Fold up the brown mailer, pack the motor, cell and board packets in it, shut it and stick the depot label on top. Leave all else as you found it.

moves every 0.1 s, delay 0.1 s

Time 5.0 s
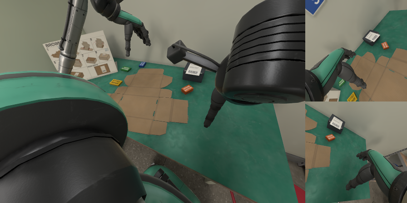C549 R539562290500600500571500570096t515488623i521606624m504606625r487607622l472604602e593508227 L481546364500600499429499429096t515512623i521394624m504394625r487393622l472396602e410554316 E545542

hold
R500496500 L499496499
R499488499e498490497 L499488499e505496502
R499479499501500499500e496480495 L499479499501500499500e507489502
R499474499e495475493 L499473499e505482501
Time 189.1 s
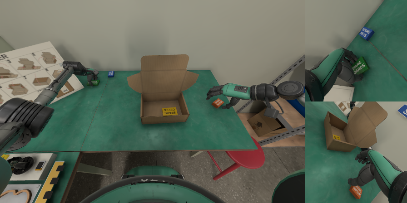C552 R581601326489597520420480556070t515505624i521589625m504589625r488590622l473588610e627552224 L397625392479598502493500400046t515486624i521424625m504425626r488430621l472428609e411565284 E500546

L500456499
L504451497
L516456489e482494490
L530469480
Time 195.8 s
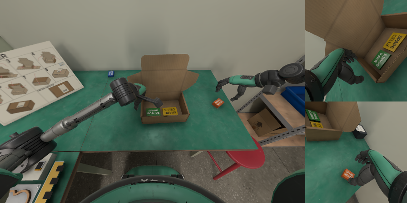C552 R597600338498600504438496578066t515507624i521587625m504588625r488588622l472590609e628524241 L484600325488599510466506406062t515492624i521414626m503415625r488414621l472412609e409582269 E500546

R511514508497505499500 L457502495503522495500
R507518505498504499500 L457502495503522496500
R503520502 L457501495503522496500
R501519500 L459501496503522495500
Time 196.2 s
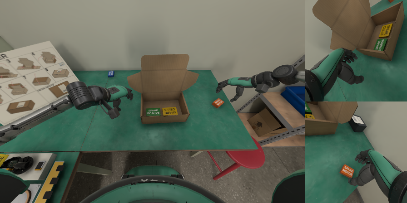C552 R601606341500600500443500582066t515507624i521587625m504588625r488588622l472590609e625521248 L466601323499598517438513423062t515492624i521414626m503415625r488414621l472412609e384565250 E500546

R500519499 L460501497502520495500
R501514500 L470500500502513496500
R501506500 L485499502501505498500
hold
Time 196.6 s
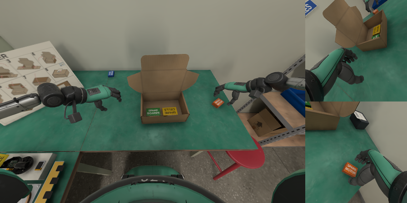C552 R601613341500600500443500582066t515507624i521587625m504588625r488588622l472590609e625523251 L452601322510597520422520441062t515492624i521414626m503415625r488414621l472412609e373542238 E500546

L500501500500500500500
hold
hold
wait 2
R499499500
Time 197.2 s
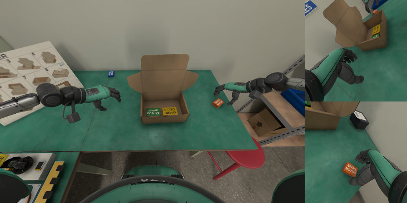C552 R601613341500600500443500582066t515507624i521587625m504588625r488588622l472590609e625523251 L452601322510597520422520441062t515492624i521414626m503415625r488414621l472412609e373541238 E500546

hold
R500499499
R500499499
hold
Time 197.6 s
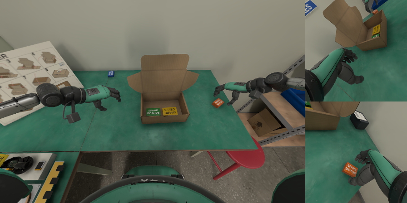C552 R601613341500600500443500582066t515507624i521587625m504588625r488588622l472590609e625523251 L452601322510597520422520441062t515492624i521414626m503415625r488414621l472412609e373541238 E500546

R500503501
R499514502
R498524502
R499524501
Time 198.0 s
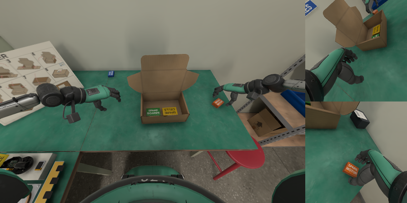C552 R600617342500600500443500582066t515507624i521587625m504588625r488588622l472590609e624523252 L452601322510597520422520441062t515492624i521414626m503415625r488414621l472412609e373541238 E500546

R500517500
R500509499
hold
hold
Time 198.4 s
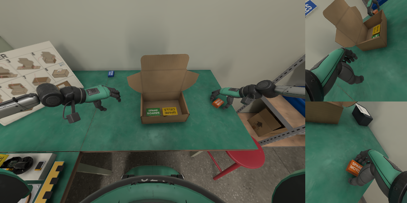C552 R600623342500600500443500582066t515507624i521587625m504588625r488588622l472590609e623527255 L452601322510597520422520441062t515492624i521414626m503415625r488414621l472412609e373541238 E500546

Rt500501500i500499500l500499500
Rt500506500i500494500m500495500r500495500l500495500
Rl500495500
Rt500505500i500495500m500495500r500495500l500495500
Rt500504500i500495500m500495500r500495500l500495500
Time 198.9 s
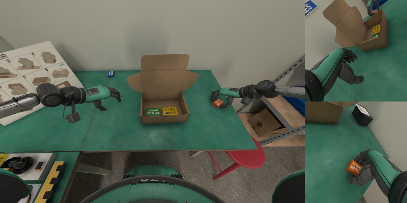C552 R600623342500600500443500582056t515511624i521582625m504583625r488584622l473584609e624527255 L452601322510597520422520441062t515492624i521414626m503415625r488414621l472412609e373541238 E500546

Rt500504500i500495500m500495500r500495500l500495500
Rt500504500i500495500m500495500r500495500l500495500
Rt500504500i500495500m500495500r500495500l500495500
Rt500504500i500495500m500495500r500495500l500495500
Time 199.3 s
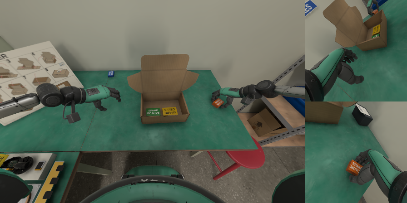C552 R600623342500600500443500582046t515516624i521576625m504577625r488578622l472578609e624527255 L452601322510597520422520441062t515492624i521414626m503415625r488414621l472412609e373541238 E500546

Rt500504500i500495500m500495500r500495500l500495500
Rt500504500i500495500m500495500r500495500l500495500
Rt500504500i500495500m500495500r500495500l500495500
Rt500499500i500501500m500495500r500495500l500495500
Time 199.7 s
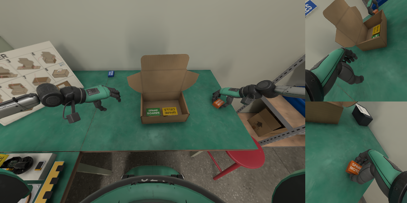C552 R600623342500600500443500582037t515519624i521571625m504571625r488572622l472571609e624527255 L452601322510597520422520441062t515492624i521414626m503415625r488414621l472412609e373541238 E500546

Rt500503500i500499500m500500499r500499500
Rt500509498i500497499m500500499r500499500
Rt500514497i499494498m500499499r500499499
Rt500513498
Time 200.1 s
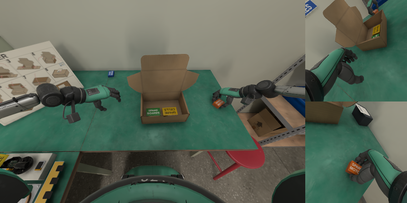C552 R600623342500600500443500582036t516520624i521570625m504571625r487570622l472567609e624527255 L452601322510597520422520441062t515492624i521414626m503415625r488414621l472412609e373541238 E500546

Ri500493499m500496500
hold
hold
hold
hold
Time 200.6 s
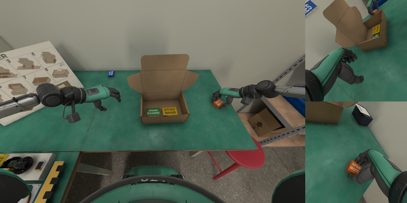C552 R600623342500600500443500582035t516520624i521570625m504570626r487570622l472567609e624527255 L452601322510597520422520441062t515492624i521414626m503415625r488414621l472412609e373541238 E500546

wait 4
Re501506498
hold
hold
hold
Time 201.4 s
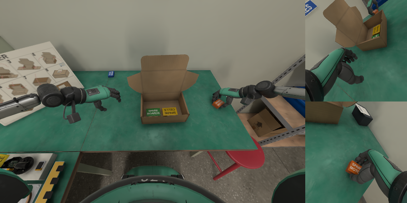C552 R600624342500600500443500582035t516520624i521570625m504570626r487570622l472567609e624528255 L452602323510597520422520441062t515492624i521414626m503415625r488414621l472412609e373542238 E500546

R500497500
R499487500
R498474499
R495462496500499500500t499511498m501497499r500499500e504485484 Le500500500
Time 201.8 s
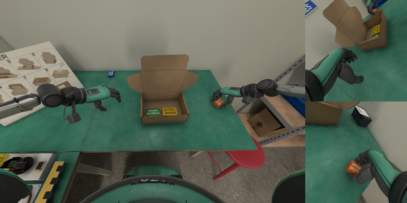C552 R600620342500600500443500582035t516520624i521570625m504570626r487570622l472567609e624528254 L452602323510597520422520441062t515492624i521414626m503415625r488414621l472412609e373542238 E500546

R490455492e506490476
R482457487500496500500e507499473
R473465482500493500500e506506475
R464478479500489500500
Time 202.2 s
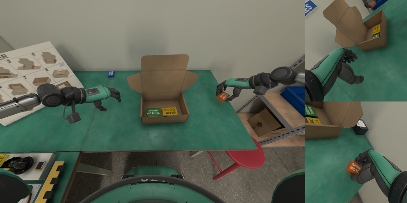C552 R594602338500600501440499580035t515520624i521570625m504570626r487571622l472567609e627524244 L452602323510597520422520441062t515492624i521414626m503415625r488414621l472412609e373542238 E500546

R457490478499486500500
R454497481499487500500
R452498486500490500500
R450499491500493500500
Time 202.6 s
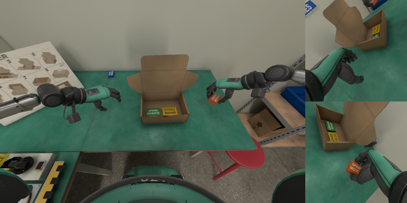C552 R576598329501600500426500568035t515520624i521570625m504570626r487571622l472567609e628525241 L452602323510597520422520441062t515492624i521414626m503415625r488414621l472412609e373542238 E500546

R449500495
R449500499
R449500501500500501500
R449499501
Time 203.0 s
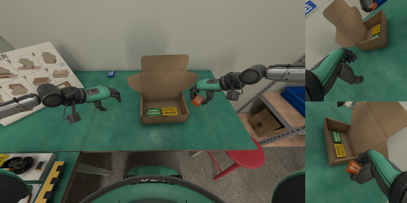C552 R554598327501600500423501564035t515520624i521570625m504570626r487571622l472567609e621512254 L452602323510597520422520441062t515492624i521414626m503415625r488414621l472412609e373542238 E500546

R449500501
R450502501e461479536
R454508500e471498531
R469521500e486518526
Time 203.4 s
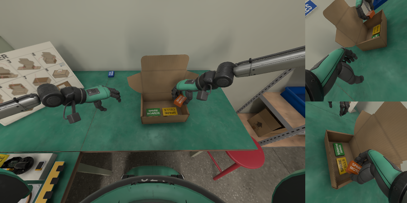C552 R532599328501600500423501564035t515520624i521570625m504570626r487571622l472567609e605499271 L452602323510597520422520441062t515492624i521414626m503415625r488414621l472412609e374542238 E500546

R485534501e499535521
R496539502e508541514
R502537501e508539509
R503527501e507529505
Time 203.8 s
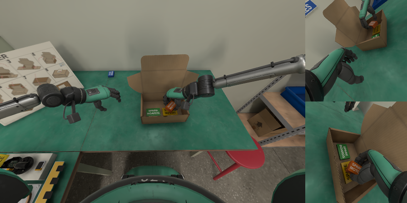C552 R525614327501600500423501564035t515520624i521570625m504570626r487571622l472567609e602510280 L452602322510597520422520441062t515492624i521414626m503415625r488414621l472412609e373542238 E500546

R502517501e504521502
R500507501
R501503500
hold
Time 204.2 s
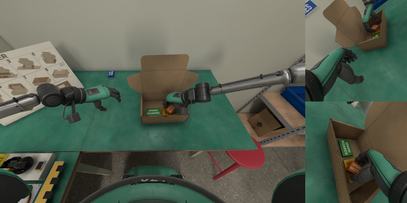C552 R526620328500600500423500564035t515520624i521570625m504570625r487571622l472567609e603519282 L452602323510597520422520441062t515492624i521414626m503415625r488414621l472412609e373542238 E500546

hold
Rt500509499i499495499m500497499
Rt500503500i500498500m500499500r500499500
Rt500499500i500501500m500501500r500501500l500501500
Rt500499500i500501500m500502500r500502500l500502500
Rt500498500i500502500m500502500r500503500l500503500
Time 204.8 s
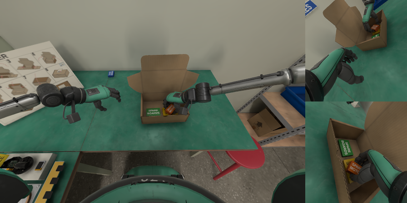C552 R526620328500600500423500564037t515519625i521571626m504571626r487571622l472568609e604519282 L452602322510597520422520441062t515492624i521414626m503415625r488414621l472412609e373542238 E500546

Rt500498500i500502500m500503500r500503500l500503500
Rt500495500i500507500m500506500r500507500l500507500
Ri500507500m500507500r500507500l501510500
Rl501509500
Rt500499500l500506500
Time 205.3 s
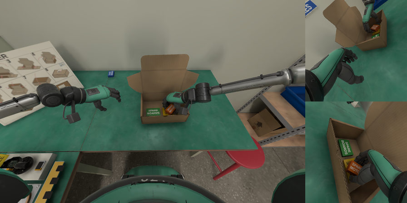C552 R526620328500600500423500564050t515514625i521578626m504579626r487579622l473578609e604519282 L452602322510597520422520441062t515492624i521414626m503415625r488414621l472412609e373542238 E500546

hold
hold
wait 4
R500486499
R499470499
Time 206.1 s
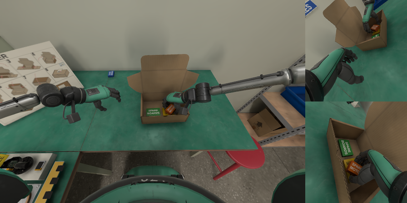C552 R526619328500600500423500564051t515513625i521579626m504580626r487580622l472582609e604519282 L452602322510597520422520441062t515492624i521414626m503415625r488414621l472412609e373541238 E500546

R500458500
R505455500e499461483
R520464500502498501500e518481472
R538479499504497502500
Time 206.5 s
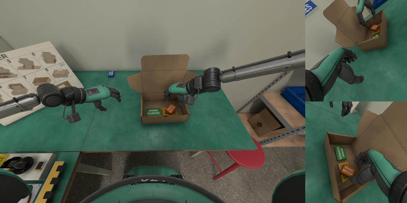C552 R528602328500600501423499564051t515513625i521579626m504580626r487580622l472582609e603505277 L452602323510597520422520441062t515492624i521414626m503415625r488414621l472412609e374542238 E500546

R549492499505497503500
R551499499505497503500
R551502499505497502500
R551503499505497502500
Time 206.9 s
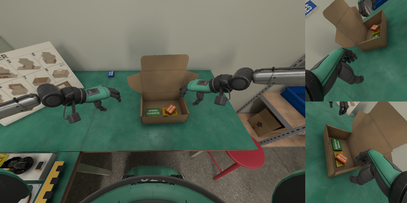C552 R548599328495600509421491560051t515513625i521579626m504580626r487580622l472582609e618511259 L452602323510597520422520441062t515492624i521414626m503415625r488414621l472412609e373542238 E500546

R551502499506497502500
R552502499506496502500
R552502499505496502500
R548503499505497502500
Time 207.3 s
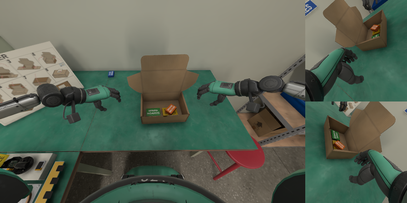C552 R570600328490598517419483555051t515513625i521579626m504580626r487580622l472582609e629532237 L452602323510597520422520441062t515492624i521414626m503415625r488414621l472412609e373542238 E500546

R530502500
R511501500501499500500
hold
hold
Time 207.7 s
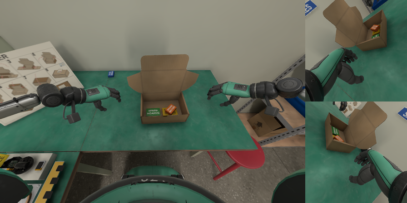C552 R580600328488597520418479553051t515513625i521579626m504580626r487580622l472582609e629541229 L452602323510597520422520441062t515492624i521414626m503415625r488414621l472412609e373542238 E500546

hold
B495495500
B486487500
B477479500
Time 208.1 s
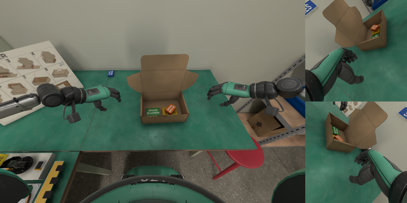C553 R581600327489597520418480553051t515513625i521579626m504580626r487580622l472582609e629541228 L453602322511597520422520441062t515492624i521414626m503415625r488414621l472412609e374542237 E500546

B472475500
B472473501
B475476501
B481483500
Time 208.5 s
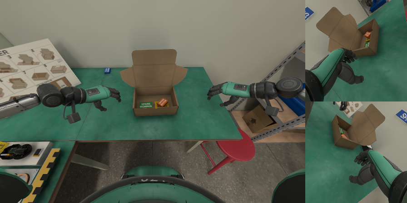C552 R580600328488597521418479553051t515513625i521579626m504580626r487580622l472582609e627541231 L452601323510597521422520441062t515492624i521414626m503415625r488414621l472412609e371542240 E500546

B491492500
hold
hold
hold
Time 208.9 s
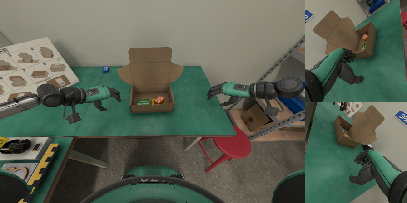C552 R580600328488597520418479553051t515513625i521579626m504580626r487580622l472582609e629541229 L452602323510597520422520441062t515492624i521414626m503415625r488414621l472412609e373542238 E500546

hold
hold
hold
hold
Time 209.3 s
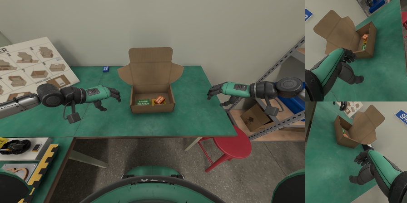C552 R580600328488597520418479553051t515513625i521579626m504580626r487580622l472582609e629541229 L452602323510597520422520441062t515492624i521414626m503415625r488414621l472412609e373542238 E500546

hold
hold
hold
hold
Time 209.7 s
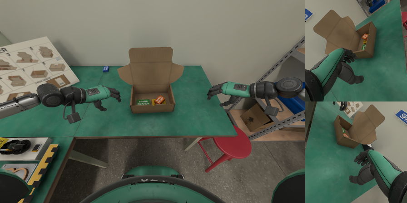C552 R580600328488597520418479553051t515513625i521579626m504580626r487580622l472582609e629541229 L452602323510597520422520441062t515492624i521414626m503415625r488414621l472412609e373542238 E500546

R500499500499501501500
R499499501498502501500
R499499501498503501500e499504501
R499499501498503501500
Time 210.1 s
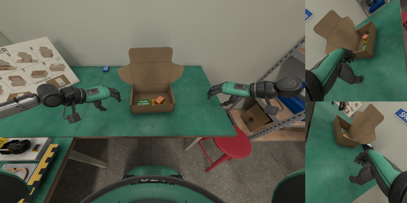C552 R580600328488597519419479555051t515513625i521579626m504580626r487580622l472582609e629540229 L452602323510597520422520441062t515492624i521414626m503415625r488414621l472412609e373542238 E500546

R499499502498503502500e499506501
R498499502498504502500
R497498503498504502500e499507501
R496499503497504503500e499508501
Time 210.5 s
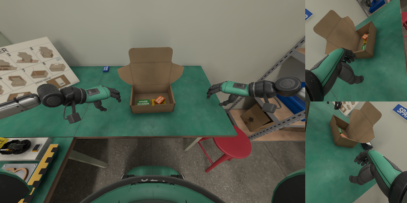C552 R579600329486598517423479560051t515513625i521579626m504580626r487580622l472582609e629543229 L452602323510597520422520441062t515492624i521414626m503415625r488414621l472412609e373542238 E500546

R495498504496505503500e499507503
R494497505496505503500e499506504
R493497505496505503500e498508505
R492497506496505504500e498508506
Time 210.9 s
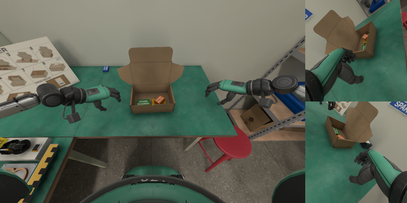C552 R577599330483598512428479566051t515513625i521579626m504580626r487580622l472582609e628545231 L452602323510597520422520441062t515492624i521414626m503415625r488414621l472412609e373542238 E500546

R490496507496505504500e498508507
R488496508496505503500e498508509
R487494509496505503500e497507512
R486493509496505503500e497505512
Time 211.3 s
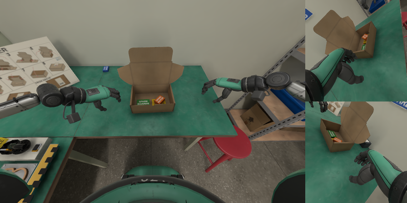C552 R573597333479597507434480573051t515513625i521579626m504580626r487580622l472582609e627549234 L452602322510597520422520441062t515492624i521414626m503415625r488414621l472412609e373541238 E500546

R484493509496505503500e497504513
R483492510496505502500e497503515
R483491511496505502500e497502516
R483489511496505502500e496500517
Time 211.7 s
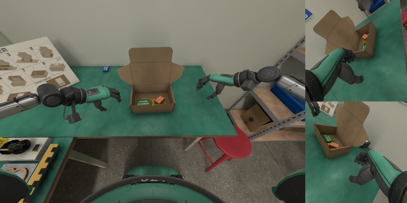C552 R566594337475597503441483579051t515513625i521579626m504580626r487580622l472582609e626551240 L452602323510597520422520441062t515492624i521414626m503415625r488414621l472412609e373542238 E500546

R483489511497505501500e496498518
R482487512497505500500e496495519
R483487512497506499500e496494519
R485485512498506499500e496491518
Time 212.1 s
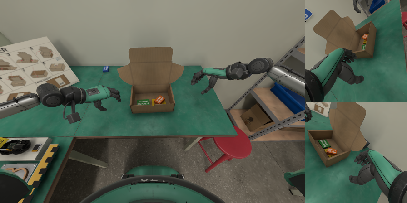C552 R558589342474597500448487584051t515513625i521579626m504580626r487580622l472582609e624551248 L452602323510597520422520441062t515492624i521414626m503415625r488414621l472412609e373542238 E500546

R485486511499506498500e496489517
R487484512500506498500e496487517
R489483512500506497500e496486516
R492484512500507497500e496485515
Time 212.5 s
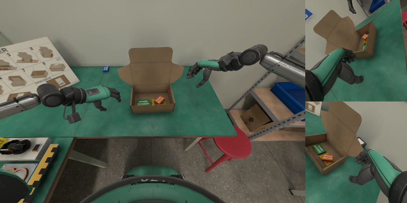C552 R553583348477597500456489589051t515513625i521579626m504580626r487580622l472582609e622546256 L452602323510597520422520441062t515492624i521414626m503415625r488414621l472412609e373542238 E500546

R493483512501507497500e496482513
R495483511502507496500e496482512
R498482511502508496500e497481509
R500483510502508496500e497481508
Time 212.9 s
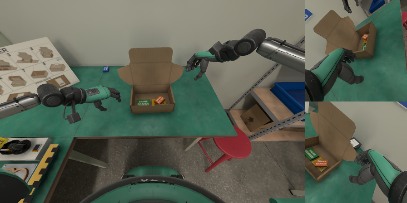C552 R551576353482598504465490593051t515513625i521579626m504580626r487580622l472582609e620539262 L452602323510597520422520441062t515492624i521414626m503415625r488414621l472412609e373542238 E500546

R501482511503508496500e496480508
R503483510504508496500e497480505
R505482509504508496500e496481505
R506482509504508497500e497483503
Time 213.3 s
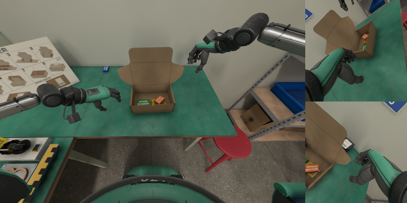C552 R552569358489599510476487596051t515513625i521579626m504580626r487580622l472582609e619530265 L452602323510597520422520441062t515492624i521414626m503415625r488414621l472412609e373542238 E500546

R507483508504508497500e498484501
R507484507504507497500e498484501
R507486506504506498500e498487501
R507487506503506498500e498488499
